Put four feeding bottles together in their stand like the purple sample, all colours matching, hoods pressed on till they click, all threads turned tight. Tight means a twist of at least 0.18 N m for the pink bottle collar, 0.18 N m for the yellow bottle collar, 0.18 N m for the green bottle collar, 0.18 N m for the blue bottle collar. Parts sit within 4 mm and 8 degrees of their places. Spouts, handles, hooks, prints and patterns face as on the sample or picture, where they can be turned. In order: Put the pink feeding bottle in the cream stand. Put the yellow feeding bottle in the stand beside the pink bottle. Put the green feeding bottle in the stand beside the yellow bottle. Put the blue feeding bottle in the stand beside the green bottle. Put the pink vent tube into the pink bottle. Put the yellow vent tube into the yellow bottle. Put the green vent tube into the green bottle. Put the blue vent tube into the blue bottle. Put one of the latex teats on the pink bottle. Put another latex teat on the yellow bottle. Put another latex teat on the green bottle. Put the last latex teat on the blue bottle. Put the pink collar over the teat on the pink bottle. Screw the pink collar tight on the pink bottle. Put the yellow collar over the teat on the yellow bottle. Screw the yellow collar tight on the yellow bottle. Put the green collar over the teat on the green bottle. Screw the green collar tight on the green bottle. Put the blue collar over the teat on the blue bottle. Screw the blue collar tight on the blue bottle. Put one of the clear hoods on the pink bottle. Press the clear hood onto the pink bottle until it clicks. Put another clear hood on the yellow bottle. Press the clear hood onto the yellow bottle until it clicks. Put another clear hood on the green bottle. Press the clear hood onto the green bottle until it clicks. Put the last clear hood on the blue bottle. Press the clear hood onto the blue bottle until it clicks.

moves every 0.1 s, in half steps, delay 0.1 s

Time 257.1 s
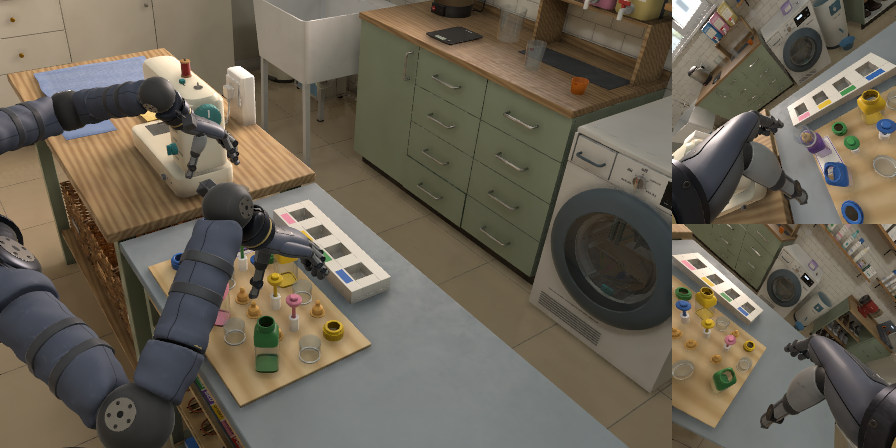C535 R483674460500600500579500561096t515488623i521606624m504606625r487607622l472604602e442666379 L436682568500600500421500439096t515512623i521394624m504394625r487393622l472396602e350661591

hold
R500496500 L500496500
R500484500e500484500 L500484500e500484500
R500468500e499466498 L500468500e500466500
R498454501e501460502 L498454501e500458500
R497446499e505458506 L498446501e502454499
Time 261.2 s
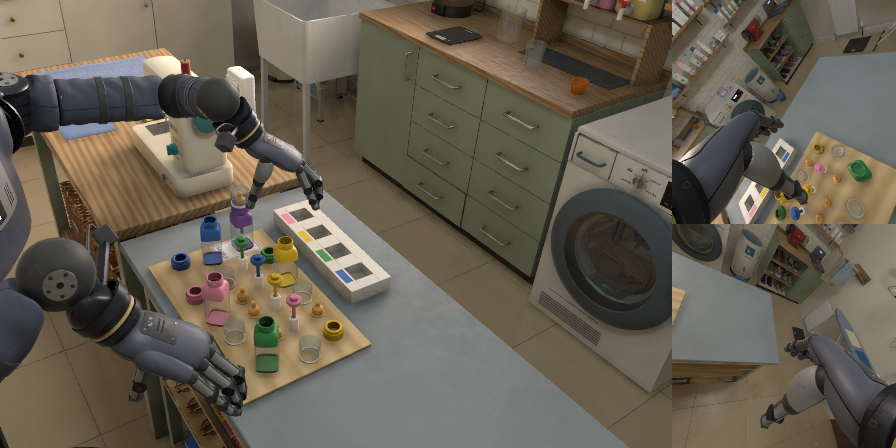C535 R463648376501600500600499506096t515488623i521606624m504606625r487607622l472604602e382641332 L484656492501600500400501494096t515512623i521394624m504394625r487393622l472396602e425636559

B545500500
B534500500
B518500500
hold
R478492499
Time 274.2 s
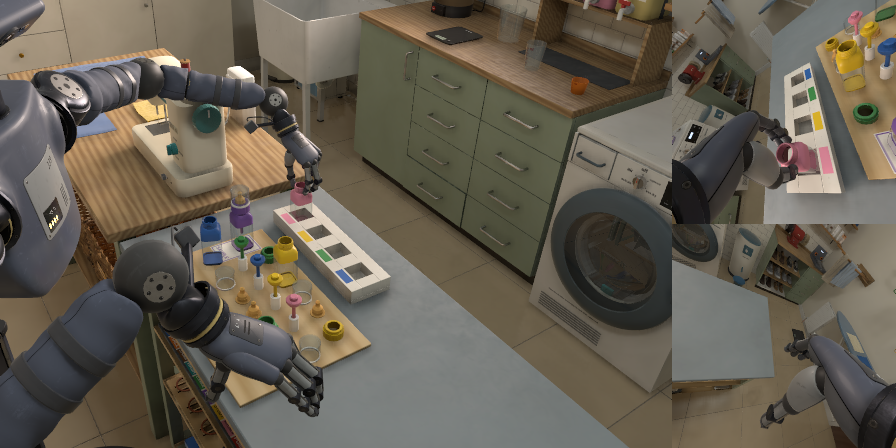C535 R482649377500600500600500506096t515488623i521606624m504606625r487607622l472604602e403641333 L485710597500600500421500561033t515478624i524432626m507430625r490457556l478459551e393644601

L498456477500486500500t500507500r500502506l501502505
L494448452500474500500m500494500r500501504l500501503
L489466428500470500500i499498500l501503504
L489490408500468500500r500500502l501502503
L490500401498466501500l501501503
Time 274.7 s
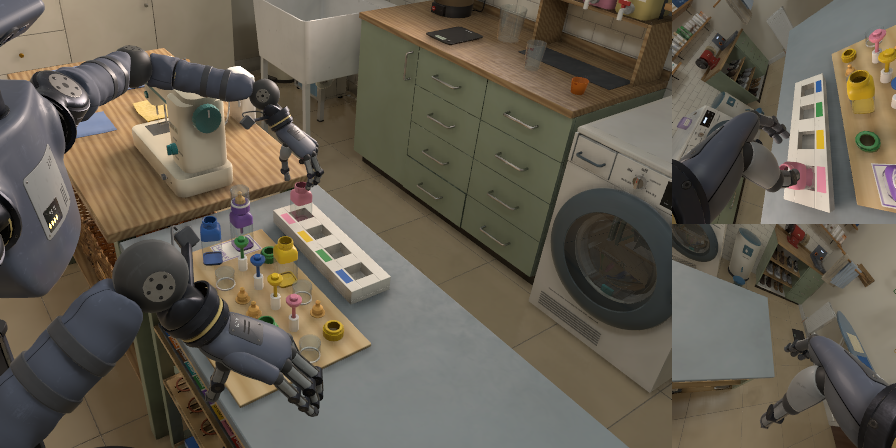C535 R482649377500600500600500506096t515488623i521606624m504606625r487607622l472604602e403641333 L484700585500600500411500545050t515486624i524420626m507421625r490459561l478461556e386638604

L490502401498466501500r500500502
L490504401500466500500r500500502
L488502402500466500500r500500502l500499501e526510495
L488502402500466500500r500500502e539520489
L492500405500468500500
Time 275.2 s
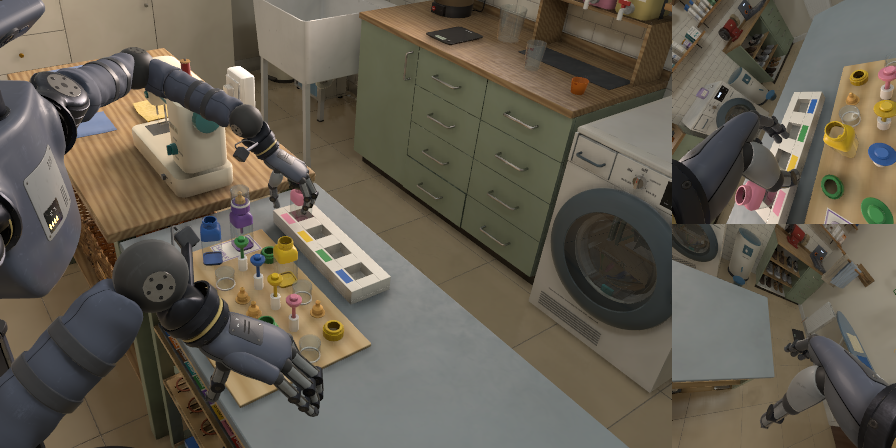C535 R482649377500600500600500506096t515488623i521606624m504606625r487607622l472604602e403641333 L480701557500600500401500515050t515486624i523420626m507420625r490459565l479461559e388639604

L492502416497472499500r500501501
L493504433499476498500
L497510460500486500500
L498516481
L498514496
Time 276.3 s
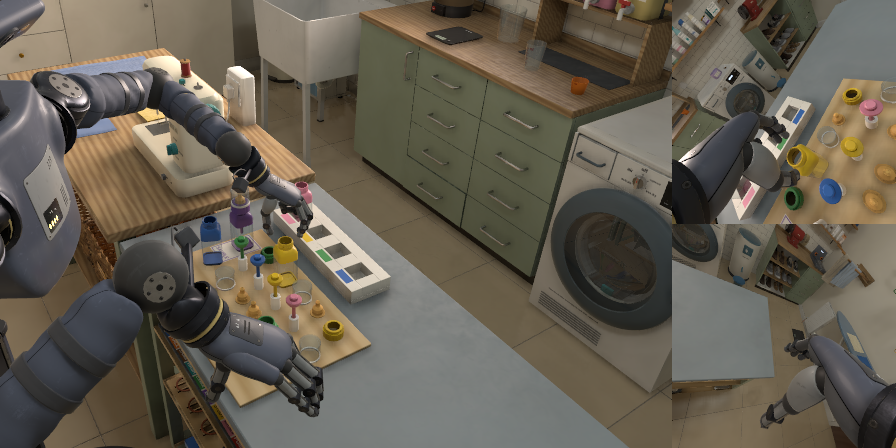C535 R482649377500600500600500506096t515488623i521606624m504606625r487607622l472604602e403641333 L479704539500600500400500495050t515486624i523420626m507420625r490460566l479461559e400648598

L498520501
L497528499
L499532498t500496500i500505500m500504501
L500526500t500495500
L500518500i500506500m500505500
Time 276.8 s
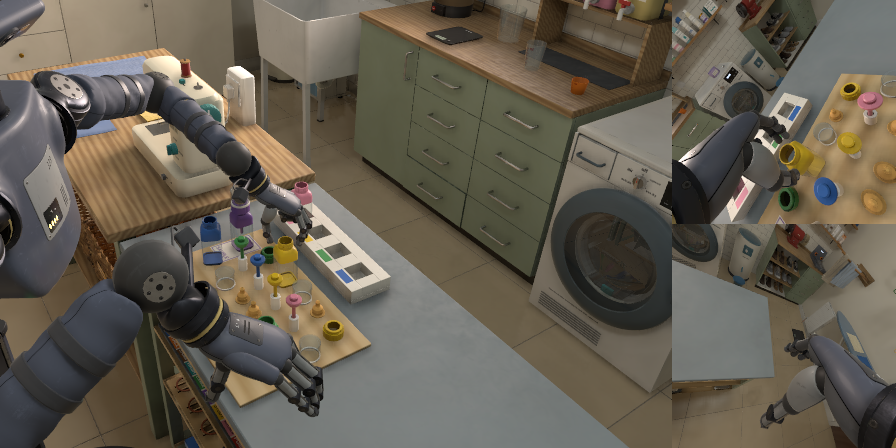C535 R482649377500600500600500506096t515488623i521606624m504606625r487607622l472604602e403641333 L478711539500600500400500495047t515484625i523423626m507422626r490460566l479461559e400650597

L500508500t500495500i500506500m500506500
L500502500t500496500i500507500m500506500
Lt500496500i500507500m500506500
Lt500496500i500507500m500506500
Lt500495500i500507500m500506500
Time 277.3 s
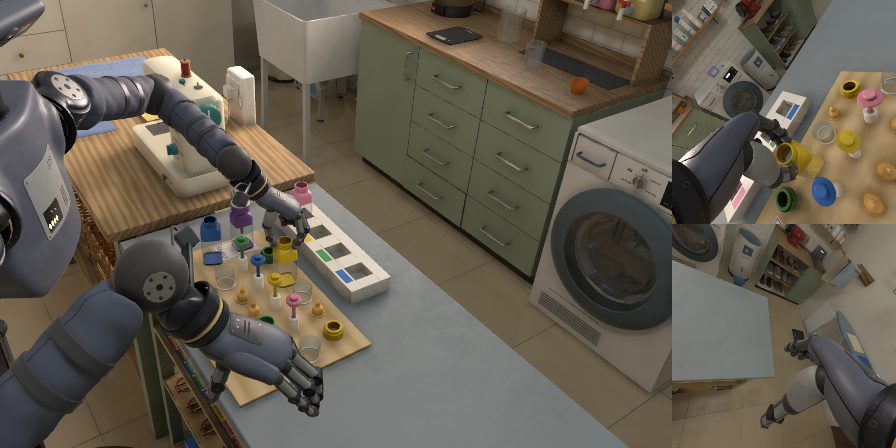C535 R482649377500600500600500506096t515488623i521606624m504606625r487607622l472604602e403641333 L478712539500600500400500495031t515478625i523432626m507431626r490460566l479461559e400651597

Lt500500499i500502500m500506500
Lt501494499i500504499m500502499
L500498500500498500500t501488498i499505498m499504498r500500497l500500498
L501484502t502482496i499507497m499505497l501500497
L502468504500498500500t501484496r500500497
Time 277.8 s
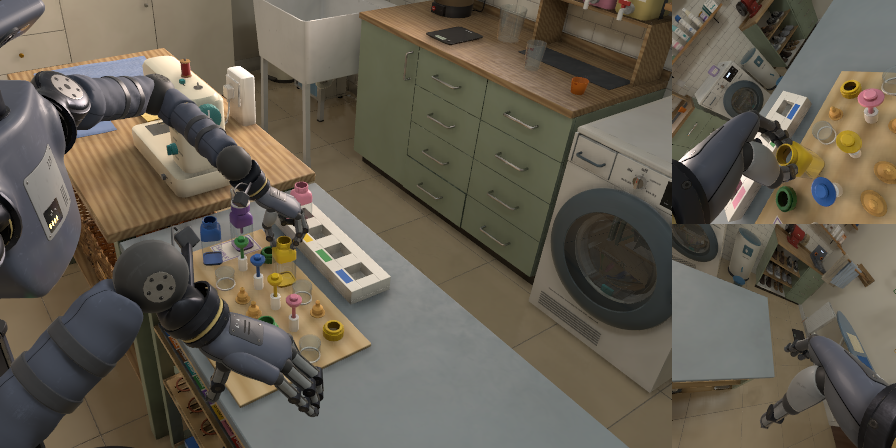C535 R482649377500600500600500506096t515488623i521606624m504606625r487607622l472604602e403641333 L478712539500600500400500494028t515477625i524435626m506434626r490460564l478461558e400651597

L508446516t501483496i499509498m500508497r500500497l501499498
L515432533500496500500t501485496r500500497l501499498
L526442556500494500500l500500498
L536464578r500500497l500500498
L541480589500496500500
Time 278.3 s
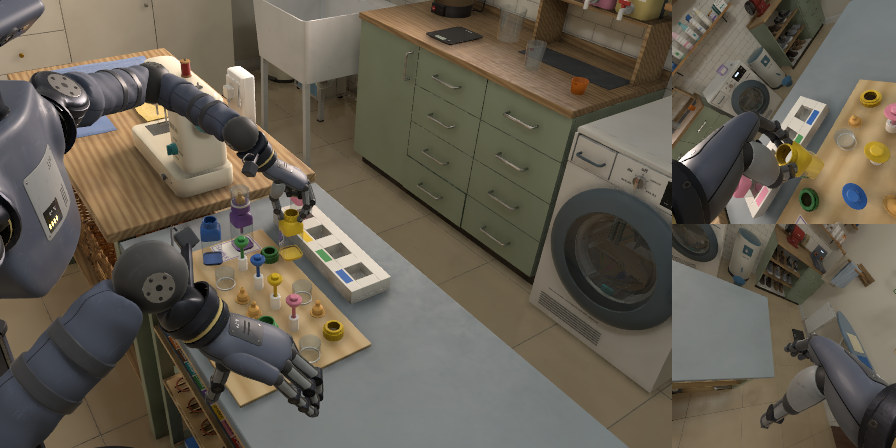C535 R482649377500600500600500506096t515488623i521606624m504606625r487607622l472604602e403641333 L483698548500600500400500491027t515476624i524436626m506434625r490460560l479460555e398645600

L544486590500494500500r500499497l500499498e491476509
L544490590e495484504
L541492585500496500500e501490502
L532512569500496500500r500499499l500499498e502502499
L524526553e503512497
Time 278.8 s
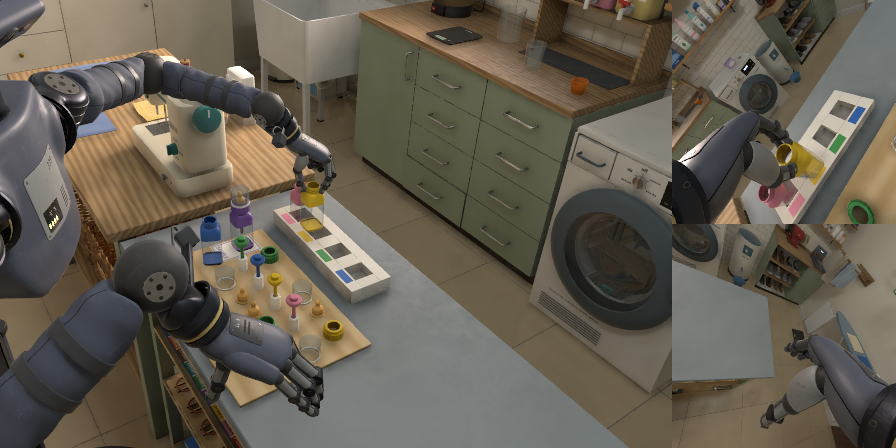C535 R482649377500600500600500506096t515488623i521606624m504606625r487607622l472604602e403641333 L495695573500600500401500487027t515476624i524436626m506434625r490459557l479459552e396640601

L513530527502498499500e503510497
L504524509r499499499e504504498
L500514500
hold
L500500500
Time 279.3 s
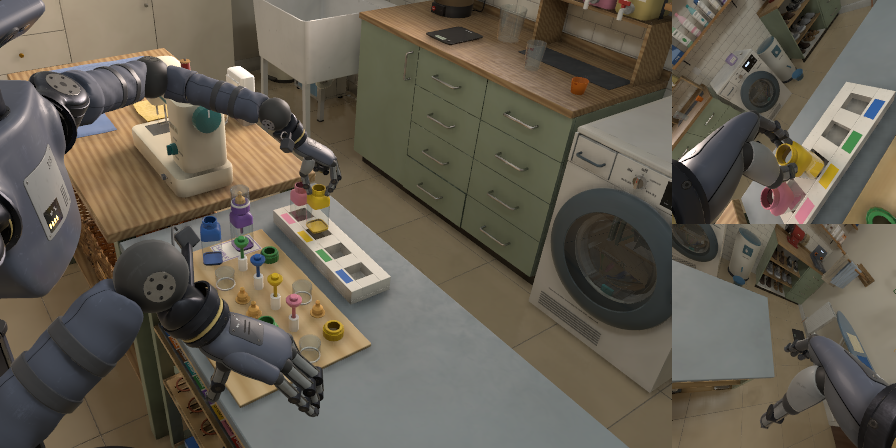C535 R482649377500600500600500506096t515488623i521606624m504606625r487607622l472604602e403641333 L497701578500600500401500486027t515476624i524436626m506434625r490458556l478458551e397642600

hold
L500502500
hold
hold
hold
L501500497497498499500
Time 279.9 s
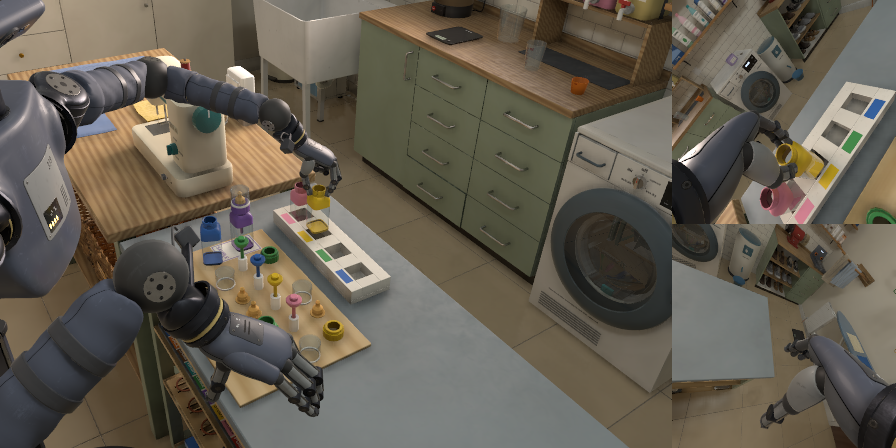C535 R482649377500600500600500506096t515488623i521606624m504606625r487607622l472604602e403641333 L497701578500600500401500485027t515476624i524436626m506434625r490458556l478458551e397643600

L503502497497496497500
L504502498
L502504499
L500508500500498500500
L500512500
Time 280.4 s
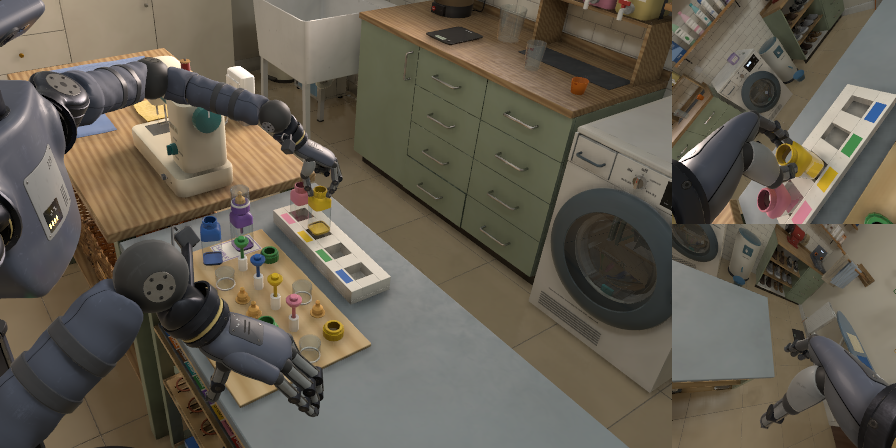C535 R482649377500600500600500506096t515488623i521606624m504606625r487607622l472604602e403641333 L498702577501600499401501484027t515476624i524436626m506434625r490458556l478458551e397643600

L500512500
L500514500
L499520498
L499526498
L500526500
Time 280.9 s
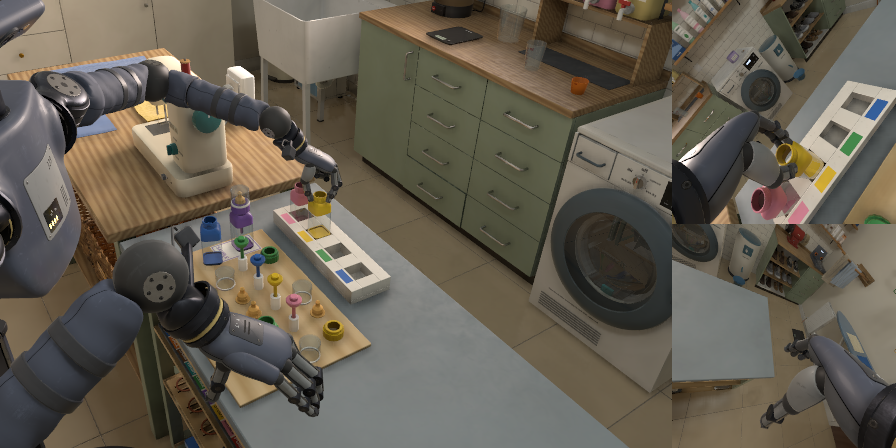C535 R482649377500600500600500506096t515488623i521606624m504606625r487607622l472604602e403641333 L498706577501600499401501483027t515476624i524436626m506434625r490458556l478458551e398645600

L500520500
L498512501
hold
hold
hold
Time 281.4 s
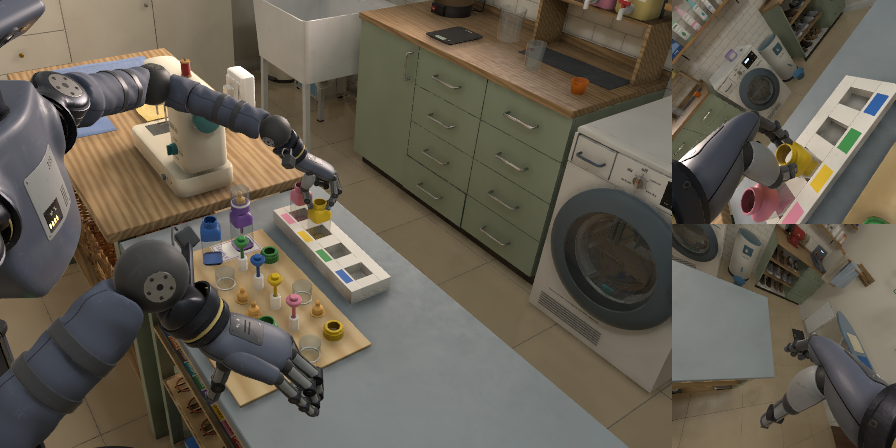C535 R482649377500600500600500506096t515488623i521606624m504606625r487607622l472604602e403641333 L498711577501600499401501483027t515476624i524436626m506434625r490458556l478458551e398646599

Lt500488498i499507498m500506498r500499500
L500498500500498500500t500496499i500502499m500502499
Lt500501500i500499500m500499500r500501500
L500498500500498500500t500502500i500497500m500498500r500501500
L500498500500496500500t500503500i500496500m500497500
L500496500t501500500i500499500m500499500
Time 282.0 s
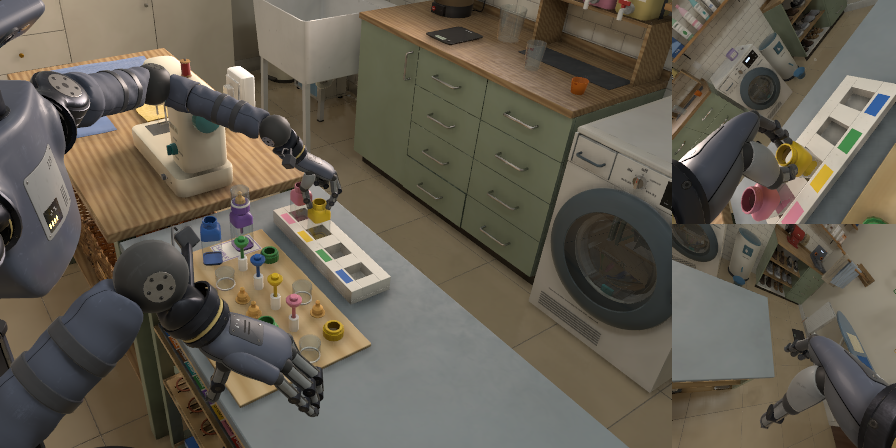C535 R482649377500600500600500506096t515488623i521606624m504606625r487607622l472604602e403641333 L498711578501600499402501481031t515479624i524434626m506432626r490458556l478458551e398646599

L500484500t501504500i500494500m500495500r500500501l500500501
L500470496t500508500i499487500m500490500r500500503l500501503
L493456475500506500500t500506500i499488500r500501504l501503504
L487448449500512500500i500493500r500501507l500501504
L482466422500512500500
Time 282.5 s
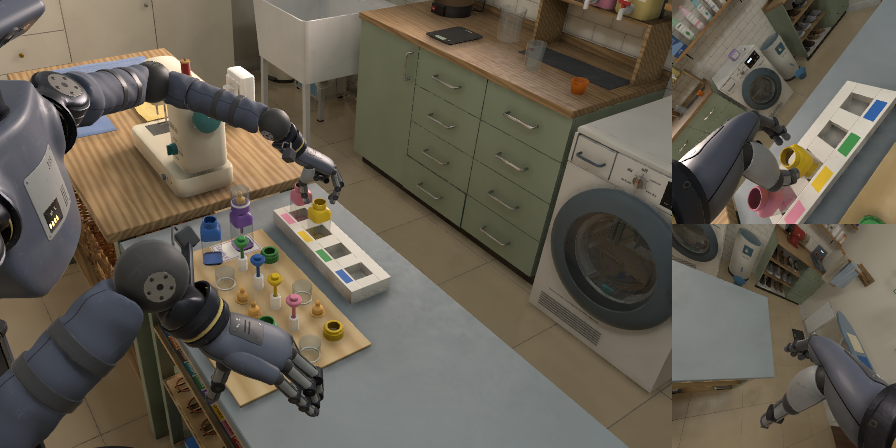C535 R482649377500600500600500506096t515488623i521606624m504606625r487607622l472604602e403641333 L497705575501600499402501482048t515485624i524422626m506423626r490459559l478460553e398644600

L478490404500512500500r500500504l500500502
L476502401501514502500r500500502l501500502
L477502403501514502500r500500502e524510489
L476502401500512500500l501500502
L476500401500512500500l500500502
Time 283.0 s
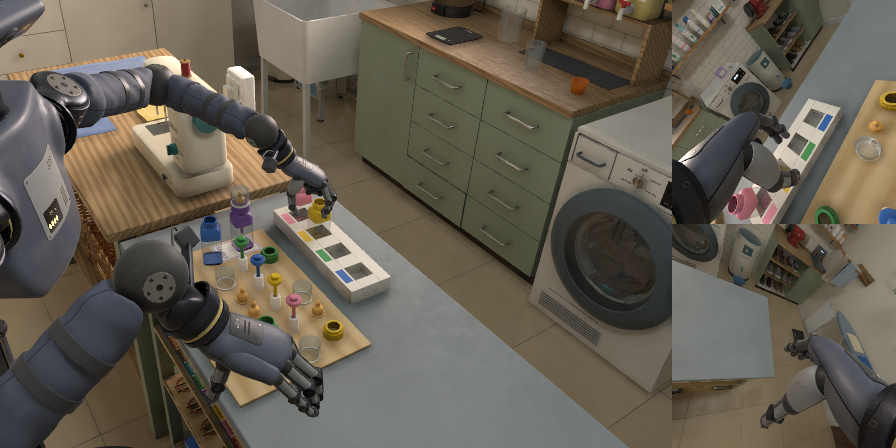C535 R482649377500600500600500506096t515488623i521606624m504606625r487607622l472604602e403641333 L491700550501600500400501495050t515486624i524420626m506421626r490460565l478460557e402646598

L476502399501514502500
L476502399500514500500
L476502401500514500500l500501501
L477502403500514500500e547522463
L477500403498512501500e551520457
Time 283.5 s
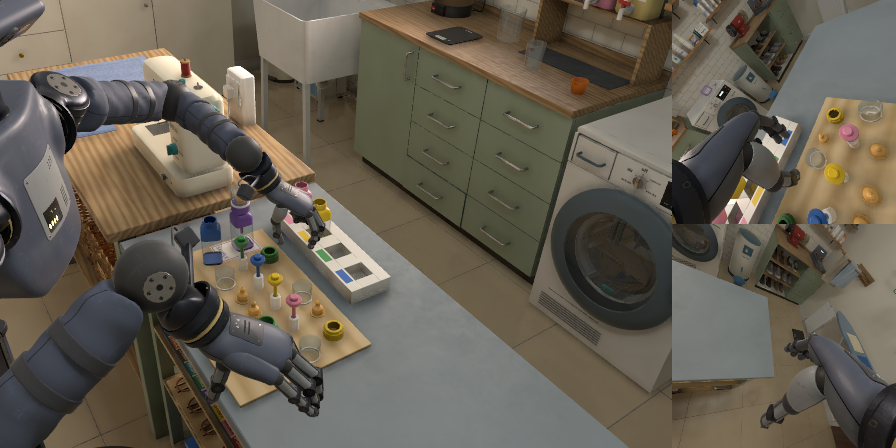C535 R482649377500600500600500506096t515488623i521606624m504606625r487607622l472604602e403641333 L485701522501600500400501507050t515486624i524420626m506421626r490460566l478460559e412653590

L476500401499512503500l501500500
L476502401501514502500
L476502401500514500500
L476500401500514500500
L475502403500512500500e546518433
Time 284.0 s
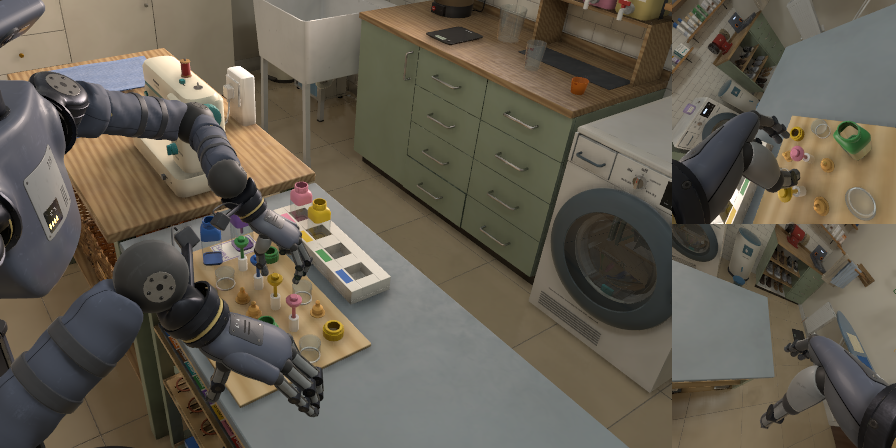C535 R482649377500600500600500506096t515488623i521606624m504606625r487607622l472604602e403641333 L478701495500600500402500520050t515486624i524420626m506421626r490460566l479461559e426660576

L480502413500510500500e541512435
L483504429500510500500
L489510457
L493516481
L497510495
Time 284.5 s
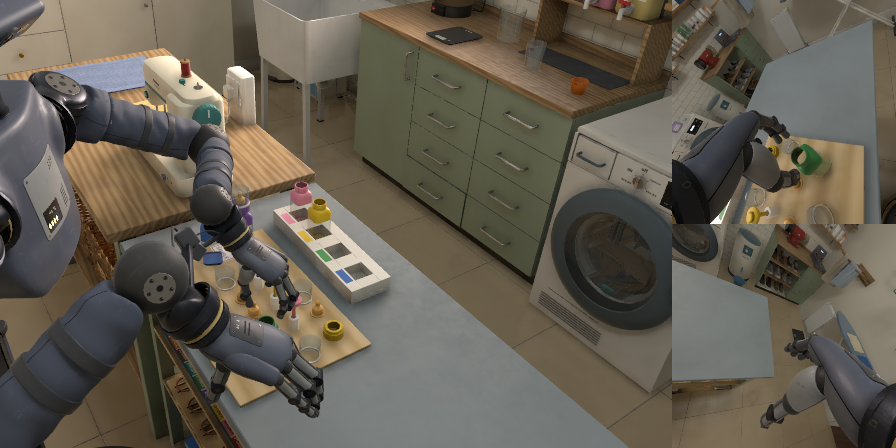C535 R482649377500600500600500506096t515488623i521606624m504606625r487607622l472604602e403640333 L473703473500600500404500529050t515486624i524420626m506421626r490460566l479461559e435665560

L500504500
hold
hold
hold
hold
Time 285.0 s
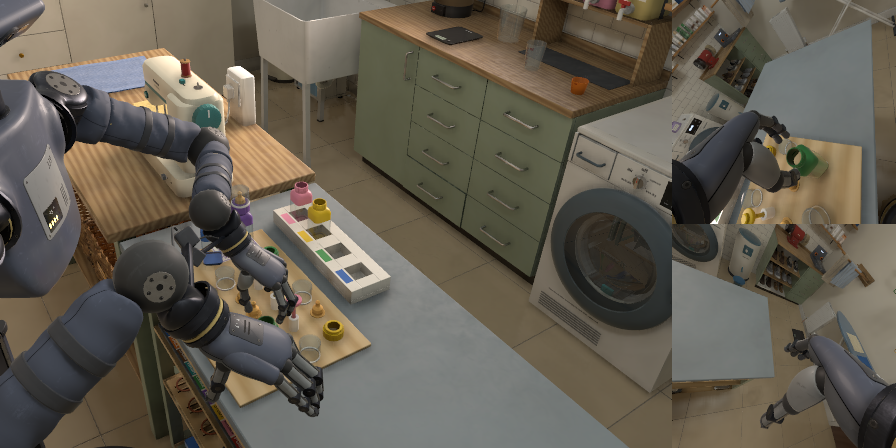C535 R482649377500600500600500506096t515488623i521606624m504606625r487607622l472604602e403640333 L473704473500600500404500529050t515486624i524420626m506421626r490460566l479461559e435666560

hold
L499510503
L499522503
L501530502
L501532502t500496500i500505500m500505500
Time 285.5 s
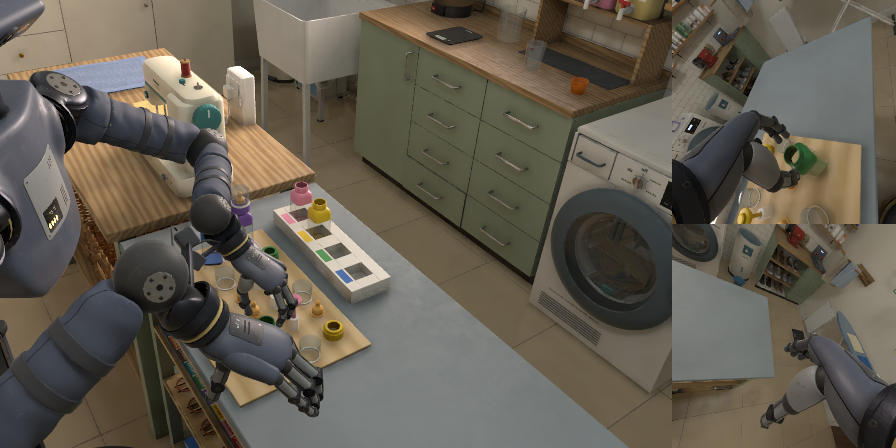C535 R482649377500600500600500506096t515488623i521606624m504606625r487607622l472604602e403640333 L473707473500600500404500529050t515486624i524420626m506421626r490460566l479461559e434667560

L500526500t500495500i500506500
L500518500t500495500i500506500m500506500
L500508500t500496500i500507500m500506500
Lt500496500i500507500m500506500
Lt500496500i500507500m500506500
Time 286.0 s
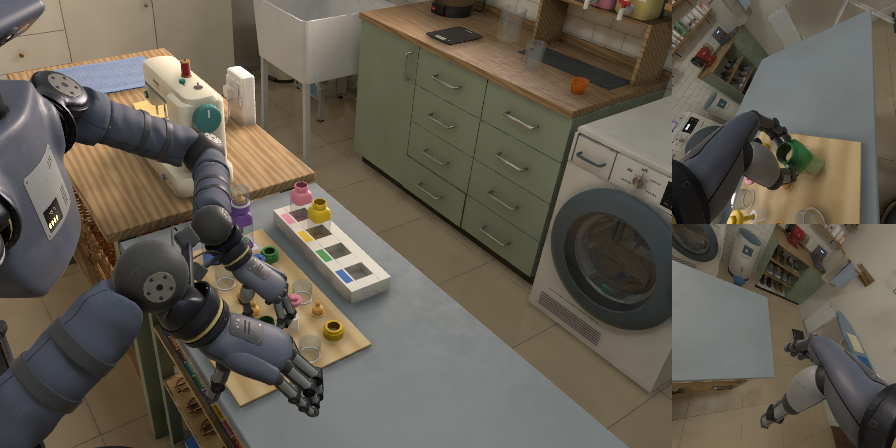C535 R482649377500600500600500506096t515488623i521606624m504606625r487607622l472604602e403640333 L473712473500600500404500529036t515480624i524429626m506429626r490460566l479461559e433669560

Lt500496500i500508499m500506500
Lt500496500i500508499m500506500
L500498500t500501500i499502500m500503500
L500484500t500493499i499503499m500502499
L500466500500498500500t501487497i499505498m500503498r500500497l500500498
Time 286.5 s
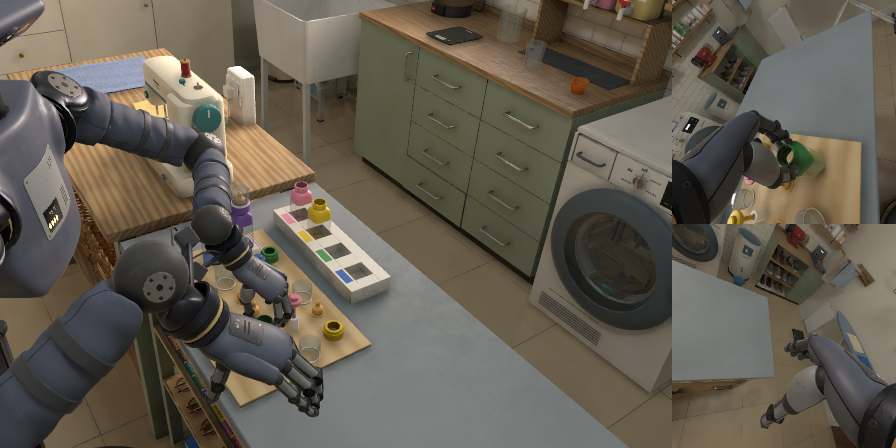C535 R482649377500600500600500506096t515488623i521606624m504606625r487607622l472604602e403640333 L473712473500600500404500529029t515480625i524436626m506435626r490460566l479461559e433669560

L500438500500492500500t502482496i499507498m500505497e522472494
L500412500500490500500t502484496m500506497r500500497l501500497e530462488
L501400502500488500500i498509498m499508498r500500497l501499497e531460486
L502400510501488502500m499508498r500500497e530458488
L512408530501488502500r500500497l500500498e519456507
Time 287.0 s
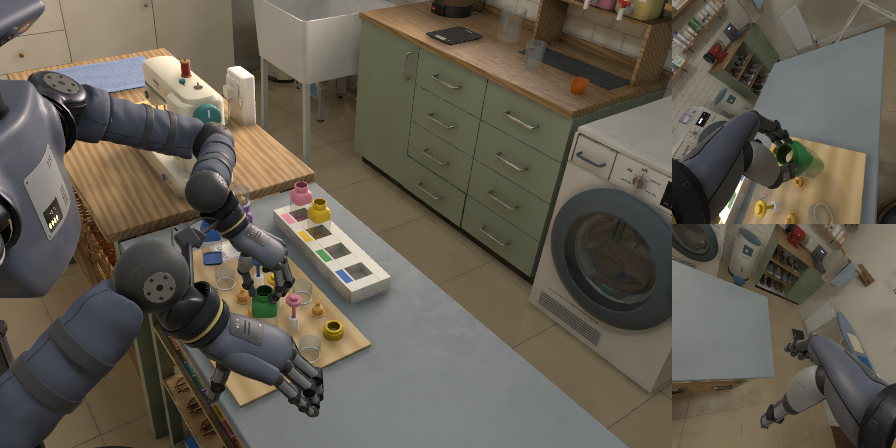C535 R482649377500600500600500506096t515488623i521606624m504606625r487607622l472604602e403640333 L474691474500600500402500521027t515476624i524435626m506434625r490460562l479460556e438662558

L522424554500488500500m500507497r500500497l500500498e504458527
L532458575500486500500e483472550
L537488591500486500500r500499497l500499498e466488564
L540508596500488500500e456494567
L539520594500488500500e452496564
